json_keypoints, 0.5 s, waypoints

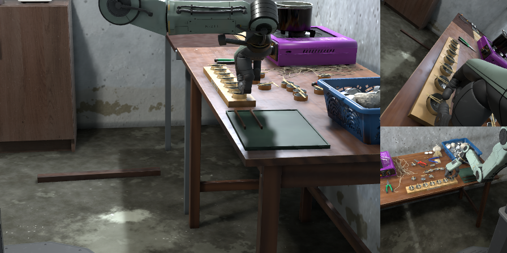R 609 12 30, 1 4 -100, 13 99 4, 0, tips 22 43 129, 24 70 131, 8 52 89, -13 49 79. Camera 128 -1586 480, 19 93 -31, 98 -20 1
{"arm": {"points": [607.3, 6.9, 149.6, 607.3, 2.1, 29.3, 609.9, 21.9, 30.2], "thumb": [21.8, 42.8, 129.0], "index": [24.2, 70.1, 130.8], "middle": [8.2, 52.3, 88.5], "ring": [-13.4, 48.6, 78.7]}}

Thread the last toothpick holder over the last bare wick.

{"arm": {"points": [607.2, 6.5, 160.4, 607.1, 1.5, 40.1, 609.8, 21.8, 41.0], "thumb": [21.9, 42.5, 129.0], "index": [23.8, 70.2, 130.7], "middle": [8.1, 52.4, 89.2], "ring": [-13.3, 48.6, 78.9]}}
